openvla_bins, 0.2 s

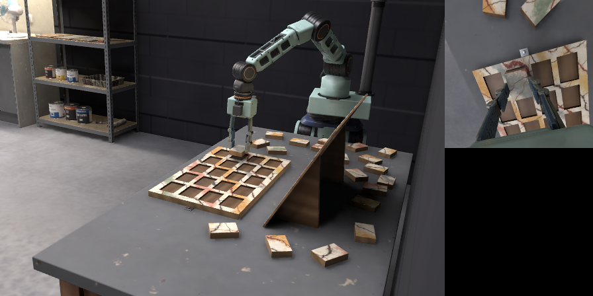R 66 -10 1655, -4 94 34, 90 19 -40, 50. Base. Camera 599, 4 -94 -33

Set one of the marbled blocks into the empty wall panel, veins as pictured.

128 132 130 127 128 127 83 128 128 128
